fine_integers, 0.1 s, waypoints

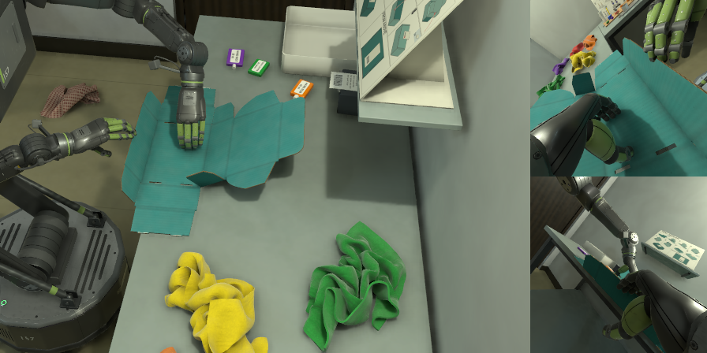R 318 -3 832, 54 37 -75, 61 44 66, 73, tips 15 3 125, 21 91 126, 4 91 126, -12 96 121, -26 94 108. L 494 58 817, 0 -1 -100, -5 100 -1, 64, tips 15 -7 124, 20 -86 125, 4 -85 125, -12 -86 122, -27 -88 109. Base. Camera 746 -1184 2028, -2 68 -74, 100 7 4
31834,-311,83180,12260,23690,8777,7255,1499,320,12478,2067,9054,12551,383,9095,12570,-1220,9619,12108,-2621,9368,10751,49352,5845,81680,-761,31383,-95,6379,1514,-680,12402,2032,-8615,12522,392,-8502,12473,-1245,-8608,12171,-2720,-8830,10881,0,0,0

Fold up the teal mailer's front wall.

31881,-284,82468,12366,23948,8654,7250,1505,309,12477,2132,9058,12548,379,9070,12569,-1237,8408,12211,-2824,9186,10844,49083,5968,80290,-706,31480,-55,4876,1514,-1079,12402,2132,-8615,12522,400,-8455,12572,-1243,-8627,12172,-2712,-8836,10878,5,-17,7
